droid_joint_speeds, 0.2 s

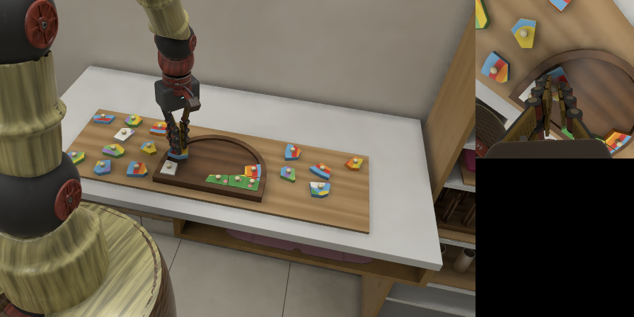R joints -6 10 39 103 0 29 -52, 496 54 75, -1 0 -100, 85 -52 -1, 9. Torso joints 249. Base. Camera -235 -397 792, 69 28 -67, 42 -91 5

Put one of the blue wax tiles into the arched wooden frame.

[-0.01, 0.05, 0.02, -0.02, -0.04, -0.02, 0.00, 1.00, 0.000, 0.000, 0.000, 0.00]
